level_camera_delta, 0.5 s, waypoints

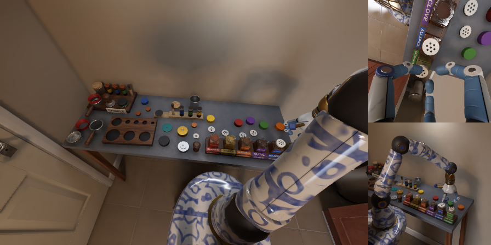R 479 560 322, 1 100 1, 28 -1 96, 29, tips 0 -24 133, 19 11 132, -19 11 133. Base. Camera 1518, 0 81 58, 100 0 0

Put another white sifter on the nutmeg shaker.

R388498560500574501515t500494500i506504501m493504501 B500500500
